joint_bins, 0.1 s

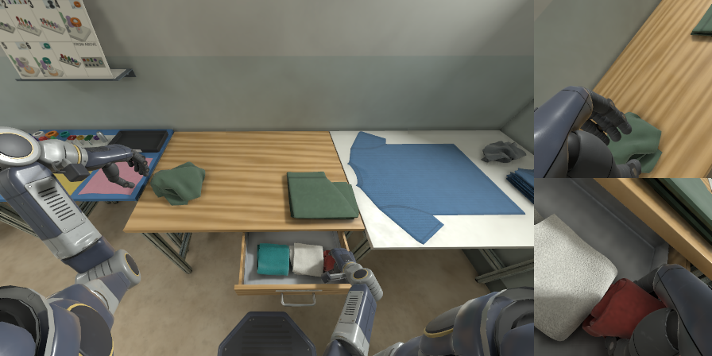R joints 66 -21 -24 85 27 -42 -62, 356 -268 47, 1 0 -100, 100 0 1, 19, tips 16 28 124, 21 62 126, 4 63 125, -13 58 121, -27 59 109. L joints 44 45 -5 101 47 -115 -32, 460 366 464, 8 -4 -100, -90 42 -9, 30, tips 14 -25 124, 21 -69 125, 4 -69 125, -13 -70 122, -28 -72 109. Torso joints 667. Base. Head 0 49. Camera 111 1 866, 66 0 -75, 0 -100 0

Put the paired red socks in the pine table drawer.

128 129 128 126 129 129 127 48 128 128 128 128 128 128 128 128 128 128 128 128 128 128 128 128 128 128 128 128 128 128 79 128 128 128 128 128 128 128 128 128 128 128 128 128 128 128 128 128 128 128 128 128
